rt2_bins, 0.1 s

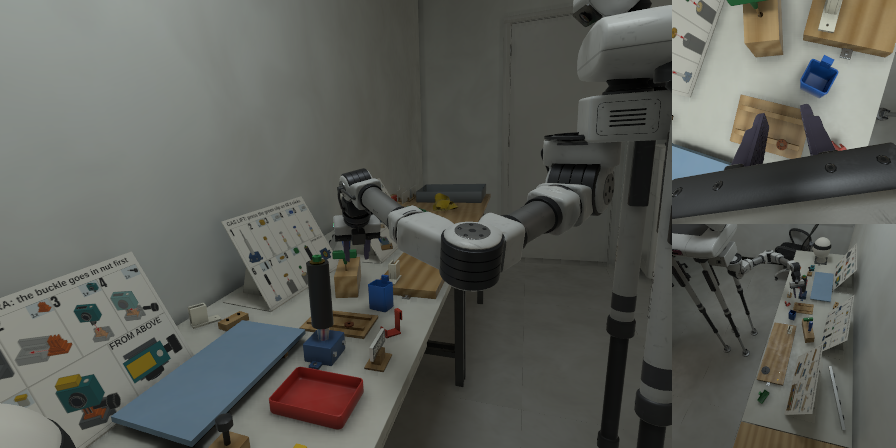R 735 -3 185, 22 -42 -88, -89 -46 -1, 38. Base. Camera 332 971 517, 41 -88 -23, -91 -41 -7

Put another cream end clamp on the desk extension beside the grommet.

0 128 128 128 128 128 128 166 128 128 128
